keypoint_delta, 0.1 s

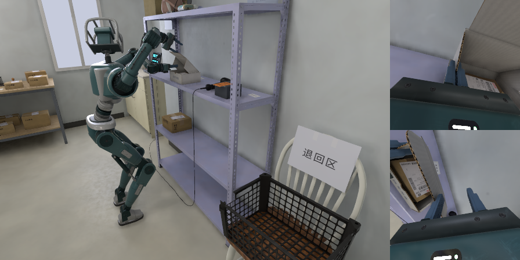R -120 139 1817, 74 53 42, 46 -85 27, 55. L -159 278 1935, 85 2 52, 52 -4 -85, 2. Base. Camera 1406, -1 40 92, 100 3 0

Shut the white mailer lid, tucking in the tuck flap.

R503508502480518489495519498 L500499500498501504503501497 B500500500
